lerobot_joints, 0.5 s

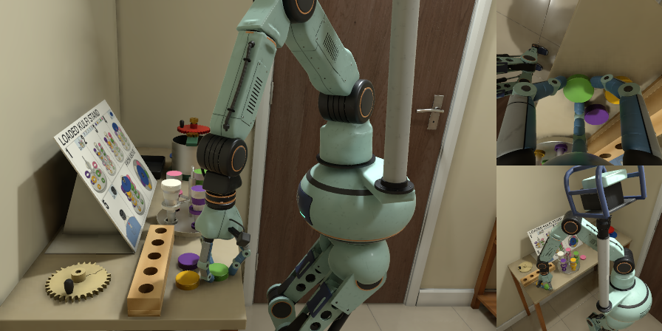R joints -44 40 107 -11 27 55, 320 341 814, 0 1 -100, 100 -2 0, 42, tips 0 -30 146, 25 14 146, -25 15 146. Torso joints 278. Base. Camera 349 1044 1292, -10 -94 -33, -99 9 7
{"j1.pos": -44.1, "j2.pos": 40.4, "j3.pos": 107.4, "j4.pos": -11.1, "j5.pos": 26.9, "j6.pos": 55.1, "grip.pos": 30, "thumb_x.pos": 0.0, "thumb_y.pos": -29.9, "thumb_z.pos": 145.7, "index_x.pos": 24.6, "index_y.pos": 13.6, "index_z.pos": 145.7, "middle_x.pos": -24.8, "middle_y.pos": 14.7, "middle_z.pos": 145.7, "t1.pos": 278.4, "forward.pos": 0.0, "left.pos": 0.0, "turn_left.pos": 0.0}

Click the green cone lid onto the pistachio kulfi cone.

{"j1.pos": -40.7, "j2.pos": 29.7, "j3.pos": 112.9, "j4.pos": -8.9, "j5.pos": 31.5, "j6.pos": 50.7, "grip.pos": 19, "thumb_x.pos": 0.0, "thumb_y.pos": -18.2, "thumb_z.pos": 142.0, "index_x.pos": 10.6, "index_y.pos": 6.8, "index_z.pos": 140.8, "middle_x.pos": -10.0, "middle_y.pos": 4.5, "middle_z.pos": 139.8, "t1.pos": 278.4, "forward.pos": 0.0, "left.pos": 0.0, "turn_left.pos": 0.0}
